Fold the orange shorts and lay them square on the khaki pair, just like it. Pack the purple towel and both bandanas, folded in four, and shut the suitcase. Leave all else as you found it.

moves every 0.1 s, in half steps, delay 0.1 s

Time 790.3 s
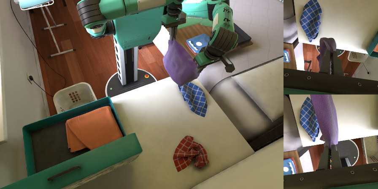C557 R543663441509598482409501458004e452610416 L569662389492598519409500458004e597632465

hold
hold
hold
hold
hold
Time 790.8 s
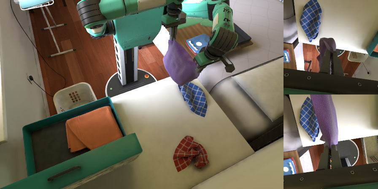C557 R543663441509598482409501458004e452610416 L569662389492598519409500458004e597632465

hold
hold
hold
hold
hold
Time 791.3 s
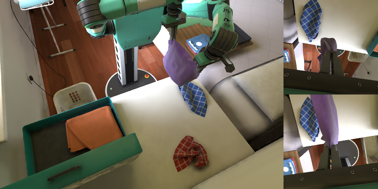C557 R543663441509598482409501458004e452610416 L569662389492598519409500458004e597632465

hold
hold
hold
hold
hold
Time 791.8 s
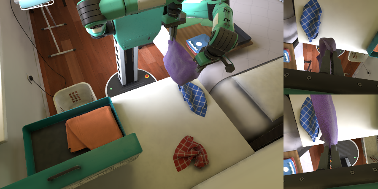C557 R543663441509598482409501458004e452610416 L569662389492598519409500458004e597632465

hold
hold
hold
hold
hold
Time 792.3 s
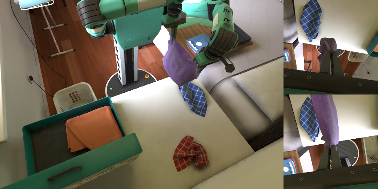C557 R543663441509598482409501458004e452610416 L569662389492598519409500458004e597632465

hold
hold
hold
hold
R495510502496500507500 L494512499494500511500
R491522500493500517500 L489524499489500521500
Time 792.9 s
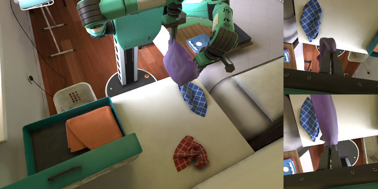C557 R543663441509598481409500458004e452610416 L569662389491598519409500458004e597632465

R492528498490500522500 L492530498485498528500
R492528498489500524500 L492528498486498529500
R489526496489502524500 L489526499486500529500e544536515
R486526497490502522500 L485526499485500528500e545536518
R486526497490500522500 L485524499485498528500e546542520
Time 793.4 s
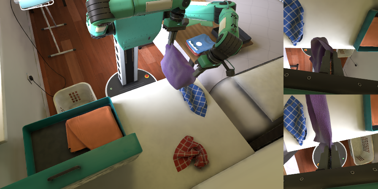C557 R541670440490596474411479460004e460610419 L567670388468594507413473459004e609640470

R488526498491500525500 L488526498486498529500e543548517
R489526496491500525500 L490526497486500529500e539550517
R489526496489500524500e538502518 L490526497485500528500e539550517
R488526498489500524500e537490529 L488524498485500528500e536552517
R487522500490500522500e534480542 L488524498485500528500e534554516
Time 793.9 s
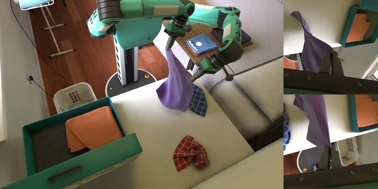C557 R538678438470589466418458462004e469610423 L564678386445584495423448464004e620651475

R488524498490500522500e536480547 L488524498486500529500e530556516
R489522496491500520500e536484547 L489522499487498527500
R492514498494500515500e525492530 L492512498490498518500
Re510498510
hold
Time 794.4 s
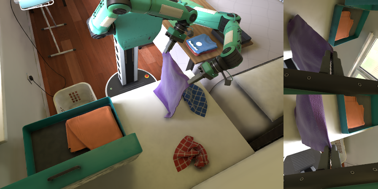C557 R537683438456580460426442466004e477605434 L562683386430570486436429470004e628663480

hold
hold
hold
R500498500 L500498500
hold
